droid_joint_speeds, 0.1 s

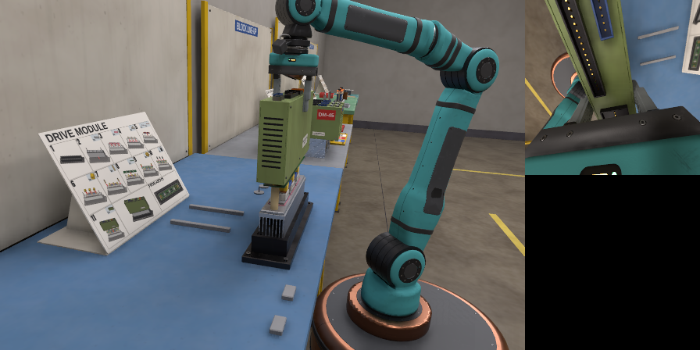R joints -29 -19 101 0 98 123, 395 188 332, 0 0 -100, 100 -7 0, 60. Camera 297 1130 433, 16 -95 -28, -98 -18 4

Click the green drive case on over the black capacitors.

[0.00, -0.04, 0.21, 0.00, -0.17, 0.00, 0.55]
